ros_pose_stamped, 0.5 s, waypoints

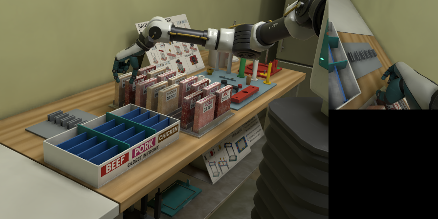R 457 -640 149, 2 1 -100, 97 -22 2, 18, tips 15 23 124, 16 70 125, 6 43 75, -10 40 66, -21 39 60. Base. Camera 579 782 638, -17 -91 -39, -98 16 6
pose: {position: {x: 0.4569, y: -0.6402, z: 0.1491}, orientation: {x: 0.782, y: 0.623, z: 0.013, w: 0.002}}
gripper: {position: 0.0185}
thumb: {thumb_x: 0.0153, thumb_y: 0.0234, thumb_z: 0.1242}
index: {index_x: 0.0156, index_y: 0.0704, index_z: 0.1253}
middle: {middle_x: 0.0063, middle_y: 0.0435, middle_z: 0.0745}
ring: {ring_x: -0.0096, ring_y: 0.0403, ring_z: 0.0665}
little: {little_x: -0.0212, little_y: 0.0389, little_z: 0.0602}
base: {forward: 0.0000, left: 0.0000, turn_left: 0.000}

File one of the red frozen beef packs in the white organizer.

pose: {position: {x: 0.4586, y: -0.7017, z: 0.1461}, orientation: {x: 0.862, y: 0.506, z: -0.002, w: -0.002}}
gripper: {position: 0.0182}
thumb: {thumb_x: 0.0155, thumb_y: 0.0232, thumb_z: 0.1242}
index: {index_x: 0.0155, index_y: 0.0707, index_z: 0.1253}
middle: {middle_x: 0.0062, middle_y: 0.0435, middle_z: 0.0746}
ring: {ring_x: -0.0097, ring_y: 0.0404, ring_z: 0.0668}
little: {little_x: -0.0212, little_y: 0.0389, little_z: 0.0592}
